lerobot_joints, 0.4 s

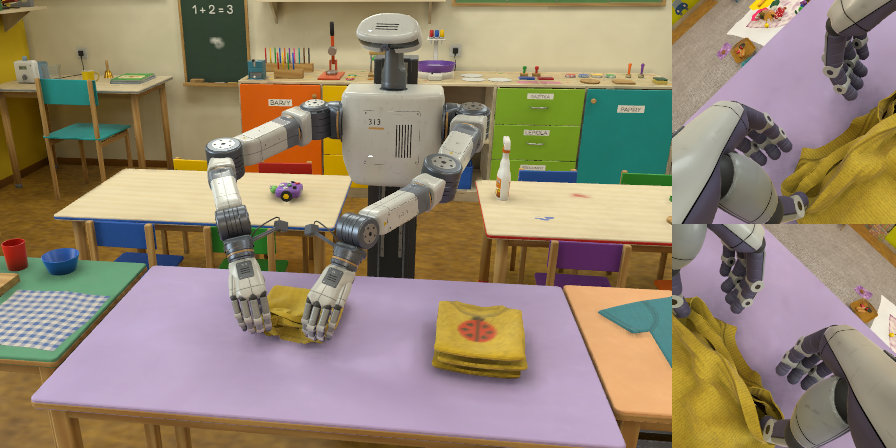R joints 80 38 -90 61 94 -44 2, 723 -239 41, -7 14 -99, 94 34 -2, 42, tips 15 18 125, 21 76 125, 4 75 125, -13 76 122, -28 78 109. L joints 78 -12 -80 25 70 -47 21, 737 -117 41, -7 -14 -99, -94 35 2, 42, tips 15 -18 124, 21 -76 125, 4 -76 125, -13 -76 121, -28 -78 109. Torso joints 578. Camera 1933 89 752, -92 -13 -37, -13 99 -1
{"right_j1.pos": 79.7, "right_j2.pos": 38.3, "right_j3.pos": -90.3, "right_j4.pos": 60.6, "right_j5.pos": 94.5, "right_j6.pos": -43.8, "right_j7.pos": 1.7, "right_grip.pos": 44, "right_thumb_x.pos": 15.1, "right_thumb_y.pos": 18.1, "right_thumb_z.pos": 124.7, "right_index_x.pos": 21.0, "right_index_y.pos": 75.8, "right_index_z.pos": 125.3, "right_middle_x.pos": 4.0, "right_middle_y.pos": 75.3, "right_middle_z.pos": 125.3, "right_ring_x.pos": -12.7, "right_ring_y.pos": 75.8, "right_ring_z.pos": 121.8, "right_little_x.pos": -27.7, "right_little_y.pos": 77.9, "right_little_z.pos": 109.4, "left_j1.pos": 77.6, "left_j2.pos": -12.2, "left_j3.pos": -80.3, "left_j4.pos": 24.5, "left_j5.pos": 70.0, "left_j6.pos": -47.3, "left_j7.pos": 21.0, "left_grip.pos": 44, "left_thumb_x.pos": 14.9, "left_thumb_y.pos": -18.5, "left_thumb_z.pos": 124.3, "left_index_x.pos": 20.8, "left_index_y.pos": -75.5, "left_index_z.pos": 125.2, "left_middle_x.pos": 4.1, "left_middle_y.pos": -75.9, "left_middle_z.pos": 125.4, "left_ring_x.pos": -12.7, "left_ring_y.pos": -76.1, "left_ring_z.pos": 121.3, "left_little_x.pos": -27.8, "left_little_y.pos": -78.2, "left_little_z.pos": 109.2, "t1.pos": 578.3}

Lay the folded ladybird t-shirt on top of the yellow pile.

{"right_j1.pos": 79.3, "right_j2.pos": 38.0, "right_j3.pos": -89.1, "right_j4.pos": 59.5, "right_j5.pos": 94.9, "right_j6.pos": -42.3, "right_j7.pos": 0.0, "right_grip.pos": 44, "right_thumb_x.pos": 15.1, "right_thumb_y.pos": 18.3, "right_thumb_z.pos": 124.8, "right_index_x.pos": 20.9, "right_index_y.pos": 75.9, "right_index_z.pos": 125.1, "right_middle_x.pos": 4.0, "right_middle_y.pos": 76.0, "right_middle_z.pos": 125.3, "right_ring_x.pos": -12.9, "right_ring_y.pos": 75.8, "right_ring_z.pos": 121.5, "right_little_x.pos": -27.3, "right_little_y.pos": 77.0, "right_little_z.pos": 109.4, "left_j1.pos": 78.0, "left_j2.pos": -13.5, "left_j3.pos": -79.4, "left_j4.pos": 21.6, "left_j5.pos": 70.2, "left_j6.pos": -45.5, "left_j7.pos": 19.0, "left_grip.pos": 44, "left_thumb_x.pos": 14.8, "left_thumb_y.pos": -18.6, "left_thumb_z.pos": 124.3, "left_index_x.pos": 20.8, "left_index_y.pos": -75.4, "left_index_z.pos": 125.3, "left_middle_x.pos": 4.2, "left_middle_y.pos": -76.2, "left_middle_z.pos": 125.8, "left_ring_x.pos": -12.0, "left_ring_y.pos": -76.0, "left_ring_z.pos": 121.8, "left_little_x.pos": -27.8, "left_little_y.pos": -78.4, "left_little_z.pos": 109.2, "t1.pos": 578.3}
